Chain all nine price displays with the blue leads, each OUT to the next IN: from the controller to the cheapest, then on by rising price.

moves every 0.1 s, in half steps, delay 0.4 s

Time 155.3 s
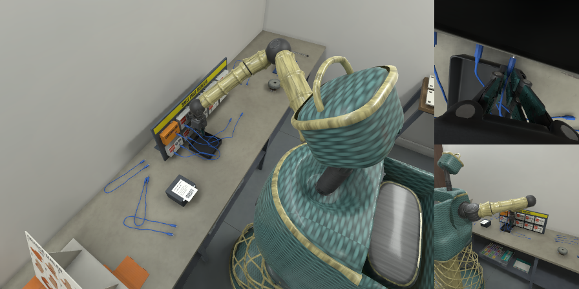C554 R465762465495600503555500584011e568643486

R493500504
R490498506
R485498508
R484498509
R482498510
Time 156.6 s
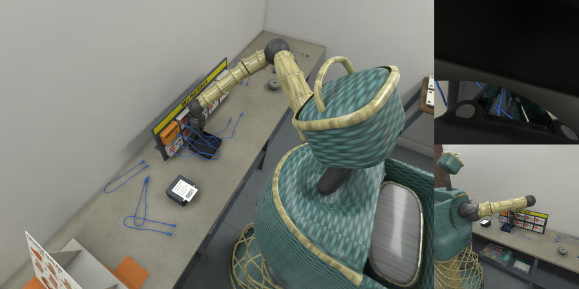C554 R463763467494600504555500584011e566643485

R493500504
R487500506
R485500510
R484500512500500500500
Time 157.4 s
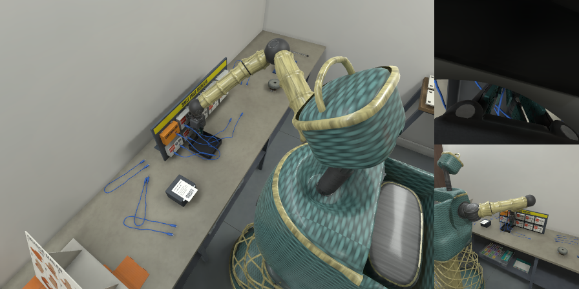C554 R463763467492600505555500584011e566642485

R500498500496500496523e501506501
R501498499
hold
R500498500
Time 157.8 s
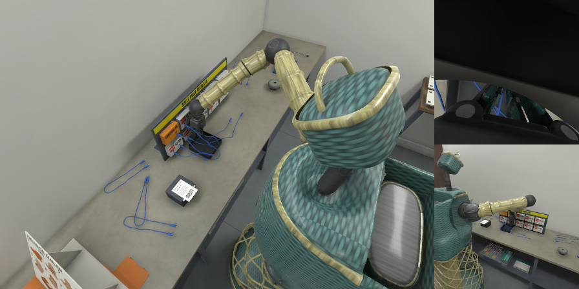C554 R463763467491599506555500584011e566642485

hold
hold
hold
R499500501499500499500
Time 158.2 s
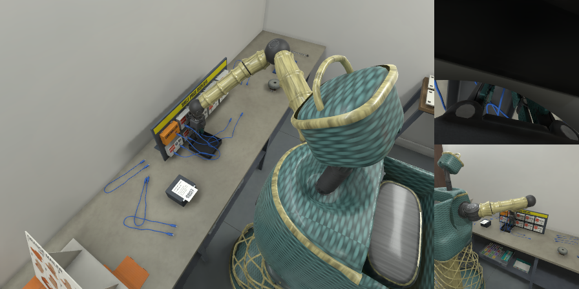C554 R463763467492600505555500584034e567643486

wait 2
R513504491497500497490
R527508482
R521506484497500497500
hold
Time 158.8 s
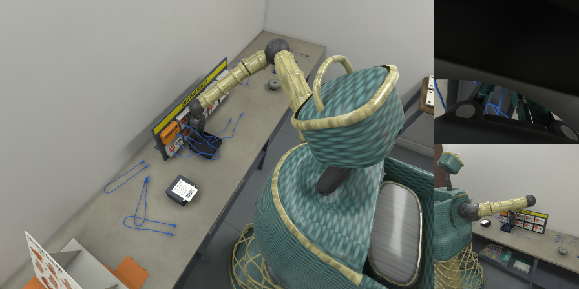C554 R463763467492600505555500584034e567643485

R500500497
hold
R501500499500500500476
hold
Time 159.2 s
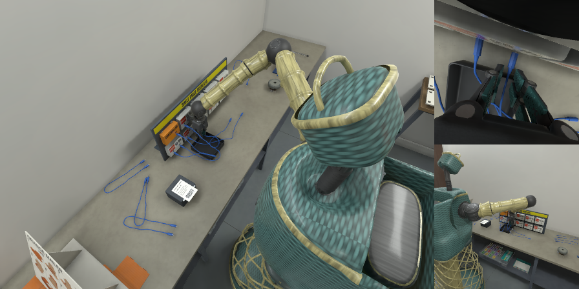C554 R466764465493600504555500584024e568643486

hold
hold
hold
R497500500
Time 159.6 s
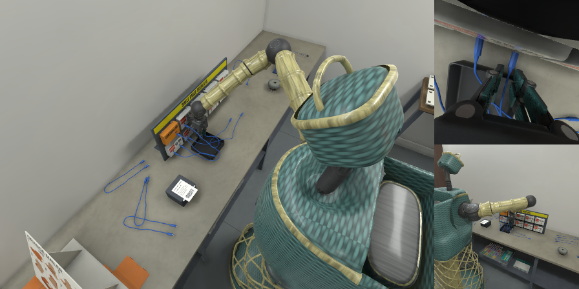C554 R467764465494600504555500584016e568643486

R497502500
R496502501
R494504502
R491502505
R487502506
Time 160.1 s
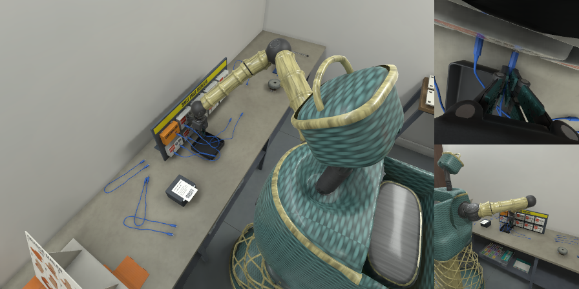C554 R467764465494600504555500584005e568643486

R482500510
R479500513e492508499
R479498513
R482498513
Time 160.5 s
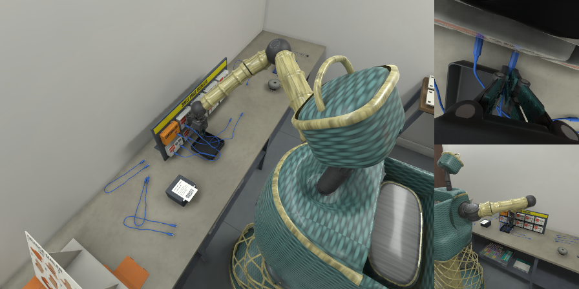C554 R467764465494600504555500584005e568643486

hold
hold
hold
R490498506
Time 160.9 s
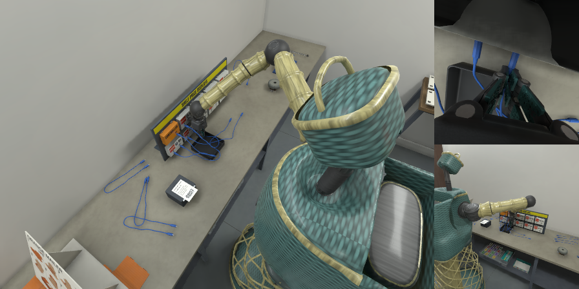C554 R466765465495600503555500584005e567644486

R496498501503500503520
R497496500
hold
R501498501
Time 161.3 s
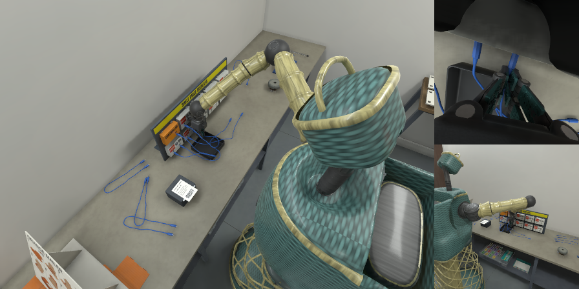C554 R466765465495600503555500584005e566644485

hold
hold
hold
hold
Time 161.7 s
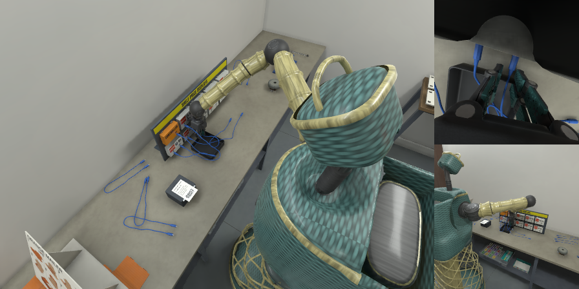C554 R465764465494600504554500584026e567643486

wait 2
Re492490497
R497500497e478466490
Re467448484
Re460440479
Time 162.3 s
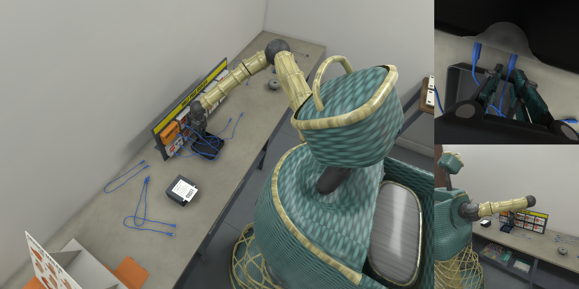C554 R465764466494600504555500584026e567643486

Re460440476
Re458440473
R503498500e455442470
R499496499e452444467
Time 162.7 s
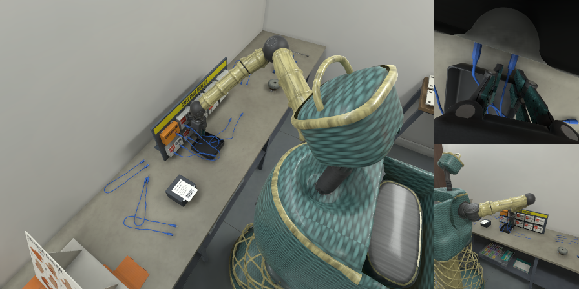C554 R465765465494600504555500584026e563637484

Re450446464
R499498499e448448463
Re449452460
Re451456460
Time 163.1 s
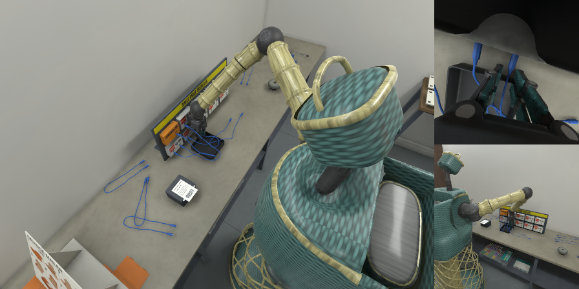C554 R465765465494600504555500584026e554625478

Re450460459
Re461470468
hold
hold
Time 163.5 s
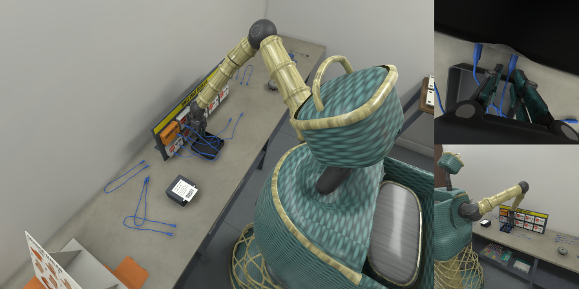C554 R465764465494600504555500584026e543614470

hold
R503490497500500500508
R507476493
R516452488
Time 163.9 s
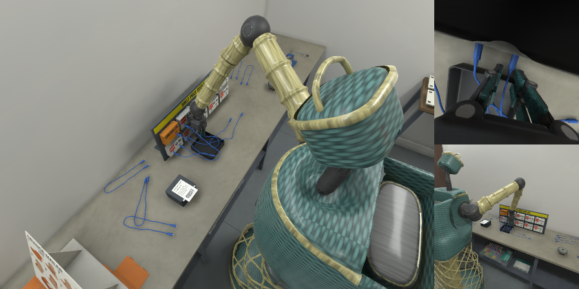C554 R465764465494600504555500584026e536608464

R524434484500498500500
R530412479500492500500e564440491
R533398471499484499500e583438494
R531390462499470499500e591442494
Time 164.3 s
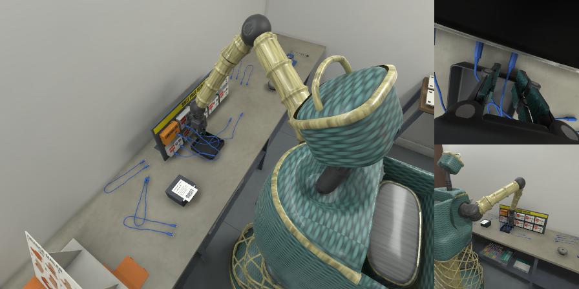C554 R466762465494600504555500584034e537606464

R523392450499458499500e590452496
R512402438500448497500e574466496
R500412428500444497500e555476496
R489424419499442499500e534484496
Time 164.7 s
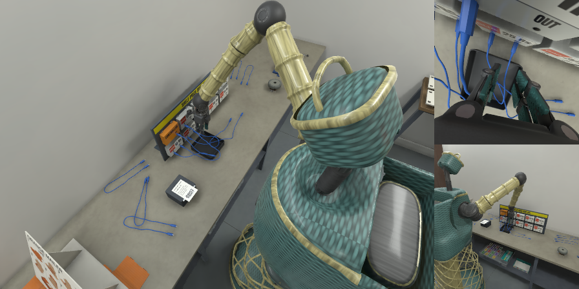C554 R472745460493600504550500587034e550593462

R480436414499438499500e513490497
R470450409499436499500e492498497
R465462406499436499500e475504496
R462472406499434499500e462508496
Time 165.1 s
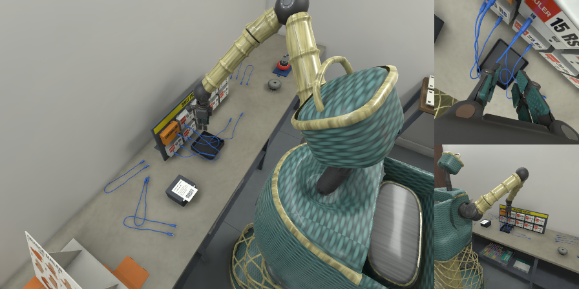C554 R475723448493600502516500599034e566585460

R463480404499432499500e452512497
R463490404499432499500e442514495
R462500406497432500500e435518493
R462508406497432500500e431522492
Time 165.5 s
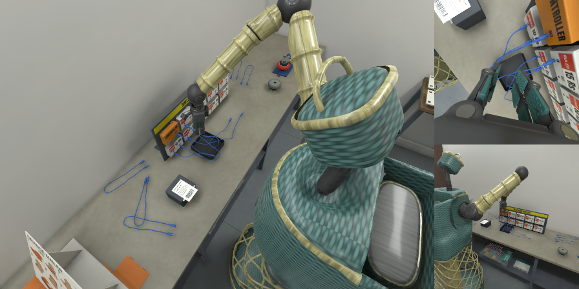C554 R470712429493600499470499595034e565583458

R463514407497432500500e427526490
R464520411499432501500e423530485
R464526411499432501500e419534484
R466532413500432500500e416538481
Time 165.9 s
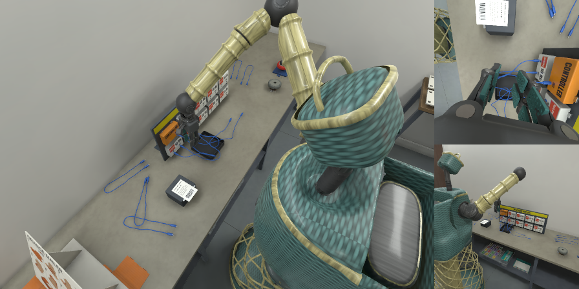C554 R462709409496600496428500569034e553585457

R467536414500432500500
R467538414497432500500
R466538413497434500500e415546471
R466540413499434501500e414548464
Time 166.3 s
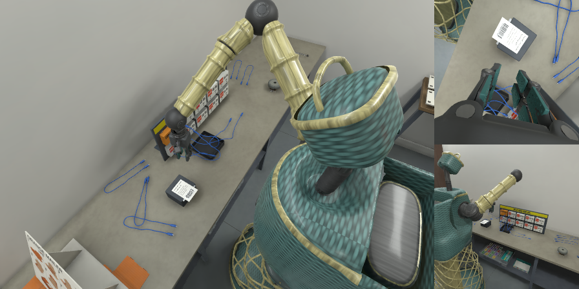C554 R454713390498600494403500525034e536591453

R464540411499434501500e416548457
R466542410500436500500e417550451
R465542409500438500500e418550447
R463546407499440501500e421552441
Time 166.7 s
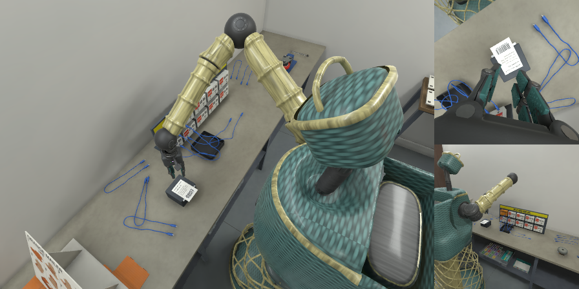C554 R447721372502600494403500474034e517600447

R465550409499442501500e423556437
R466558410499446501500e426560435
R468564416499450501500e432562435
R474570432499458501500e444562443
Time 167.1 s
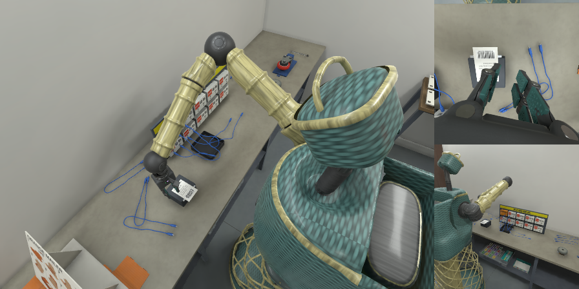C554 R439730353505600496426501432034e498610436

R482570452500468503500e456558453
R489566475500480503500e472550474
R496554493499490501500
R500538500500496500500
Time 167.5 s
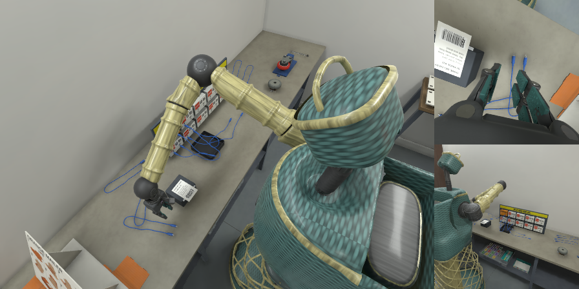C554 R431742334506600498460500408034e482623422

R500522500
R500510500
R500504500
hold
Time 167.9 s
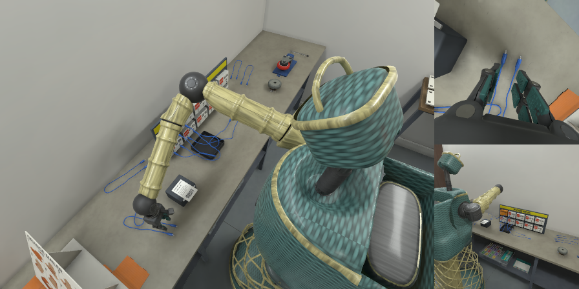C554 R429756327506600499477500403034e475634415

hold
hold
R501506504500500500489
R504516510
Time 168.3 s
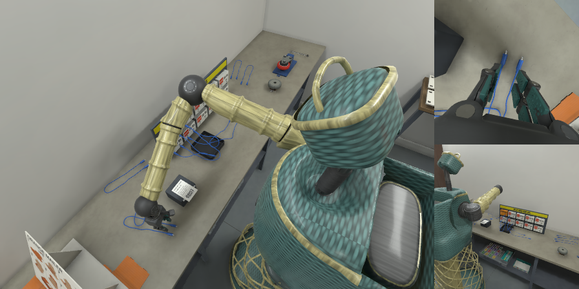C554 R429759327506600499477500403034e474636414

R505530514
R503542516e499528511
R502544511
R501540507
R500528503
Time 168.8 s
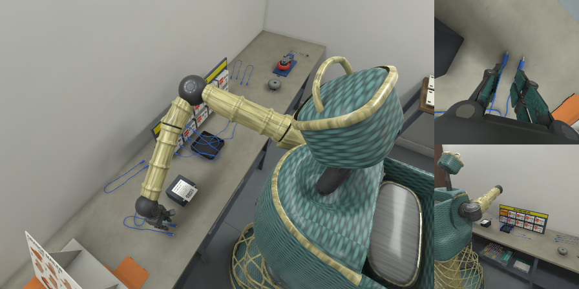C554 R429761328506600499477500403023e474636414

R500516500
R501508499
R501506499
hold
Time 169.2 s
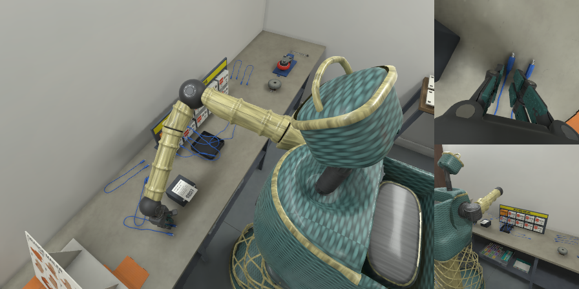C554 R429770331506600499477500403023e473642415

hold
hold
R501506501500498500490
R501506501500498500490
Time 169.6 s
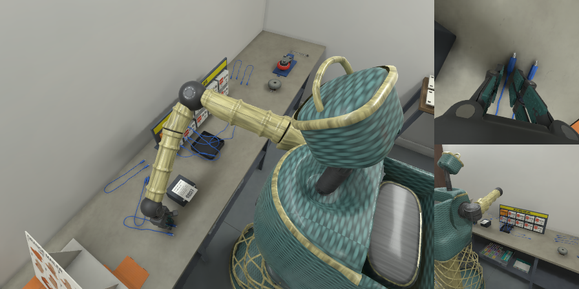C554 R429772331506600499477500403023e473643414

R500506500501500499490
R501504499500500497493
R500504500500500497488
hold
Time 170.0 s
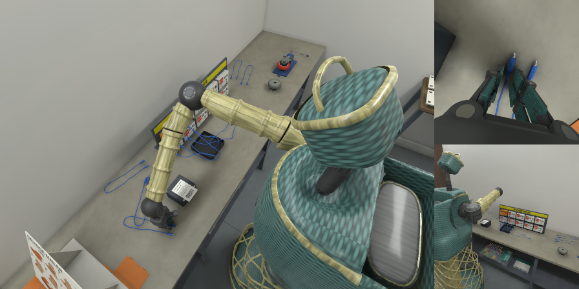C554 R429772331505600499477500403022e473643414

R501504501500500500500
hold
hold
R500492500
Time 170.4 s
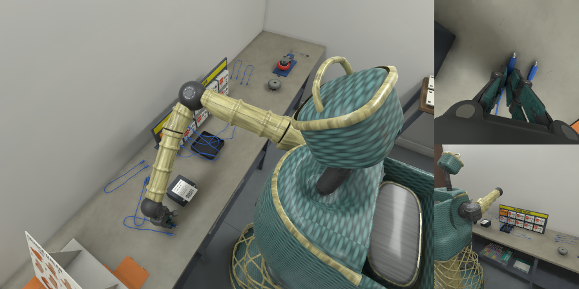C554 R429772330506600499477500403011e473643414

R500478500e504490504
R500450500500504500500e511474512
R497424500500508500500e515454511
R487398503500518500500e522436513
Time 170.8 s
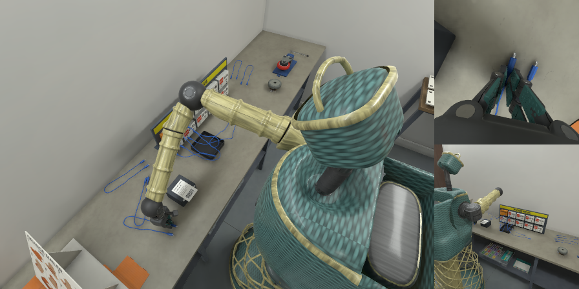C554 R429772331505600498477500403011e473643414

R477382504500528500500e526432514
R466376506501538499500e526430509
R458376507501544499500e524430500
R451376506500548500500e524434497
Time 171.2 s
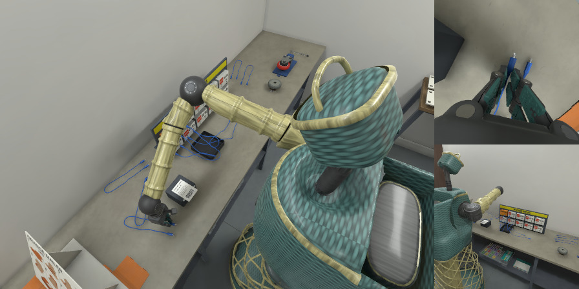C554 R429762331505600498474500403011e475637416

R447378507500550500500e523436493
R447384510500552500500e522440489
R447386510500554500500e521442484
R446386508500556500500e518442478
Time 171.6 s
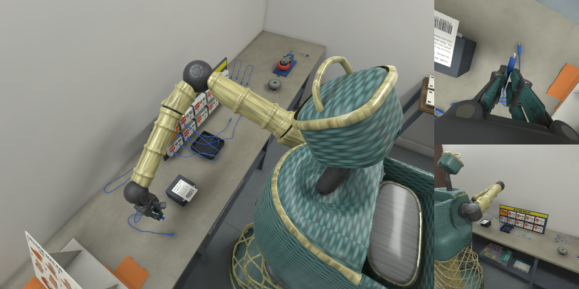C554 R422736332505600498450500413011e481622418

R446386508500558500500e517442474
R448386508501558501500e516444470
R451386508501558501500e518446466
R456384507500558500500e518446463
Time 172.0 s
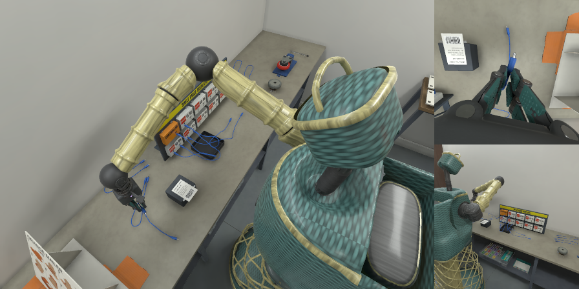C554 R411711334503600496421500439011e486609416

R460382506500558500500e518446460
R466380504501556501500e520446459
R471378504501554501500e523446456
R480374504501552501500e524446455
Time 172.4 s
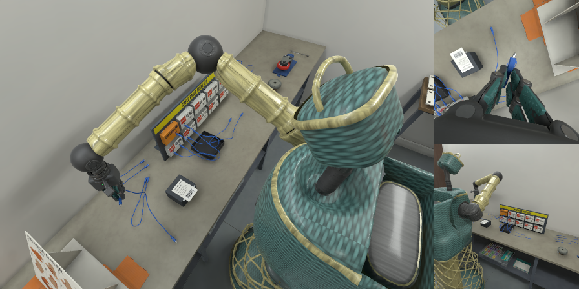C554 R400686336501600495402500478011e489596410

R486372502500550500500e524450455
R493372501501548499500e524454455
R496376501501544499500e523458456
R499388499500536500500e519466462
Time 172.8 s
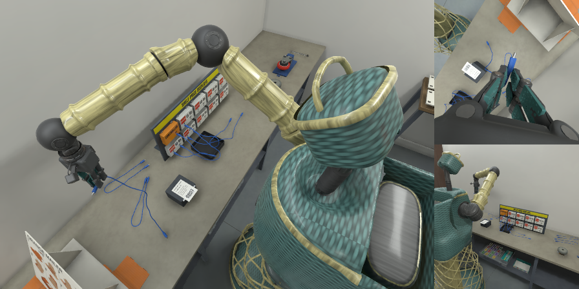C554 R392660337499600495402500520011e494585401

R500402500500528500500e515474465
R500422500500520500500e509482471
R500440500500514500500e506488476
R499462499e501494483
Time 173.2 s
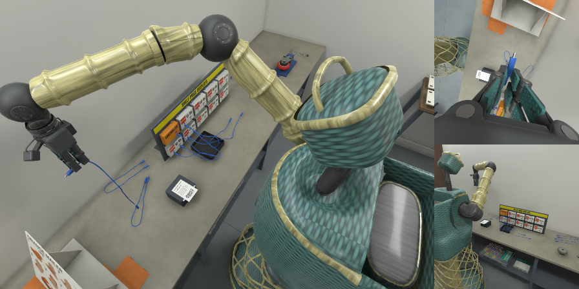C554 R390632337497600496416500554011e499575392

R500476500501504499500e501498492
R505490506e504496502
R510498515500502500500
R518502527
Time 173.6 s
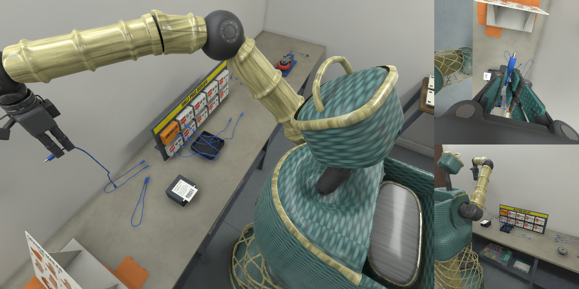C554 R390614337496600496426500567011e502570385

R529502539500504500500
R541502555500506500500
R548502567500506500500
R559502582500508500500e562480573
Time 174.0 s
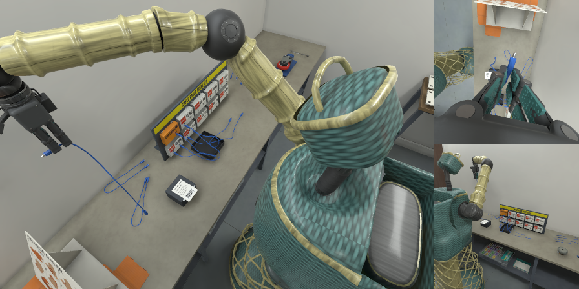C554 R391611338497600497427500569011e503569385

R565504589500510500500e569484578
R569504593500510500500e575484575
R569504594501512499500e575486570
R568504592500512497500
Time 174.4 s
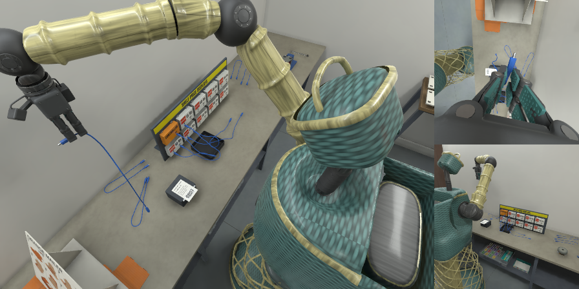C554 R399612349496600497430500571011e512565395

R568504592500512497500
R568504595501514499500
R569502594501514499500e579500559
R571504595501516499500e579506559
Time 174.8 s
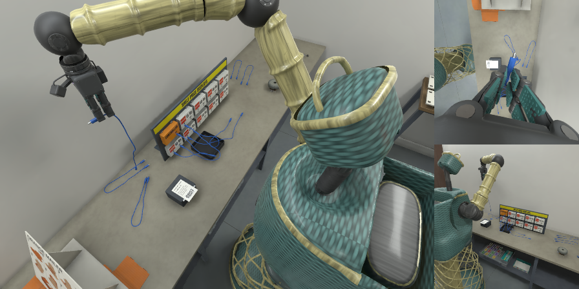C554 R414613369495600497436499577011e528561412

R568504595500516500500e579506553
R567504593500516500500e578508549
R564502585501514499500e571510541
R541502552501510499500
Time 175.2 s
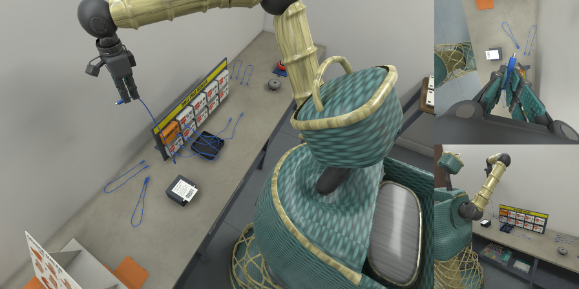C554 R429615389495600497443500583011e545560425

R513500518
hold
hold
hold
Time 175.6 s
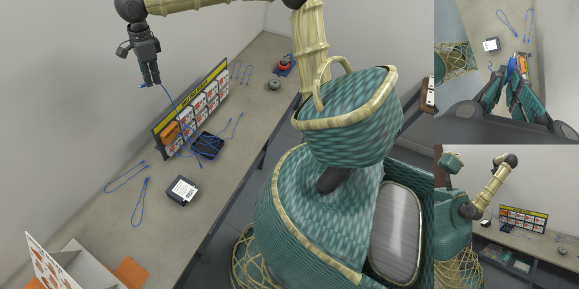C554 R443616409495600497453500589011e562562436

hold
R501498501
hold
hold
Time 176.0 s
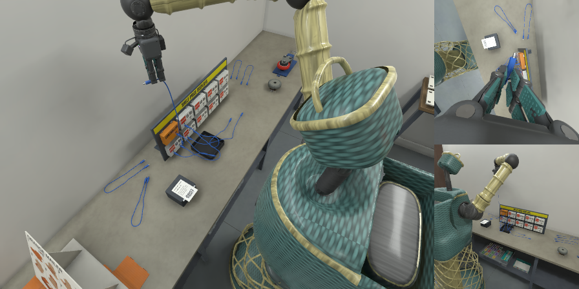C554 R445616411495600498455500589011e564562437

hold
hold
hold
hold
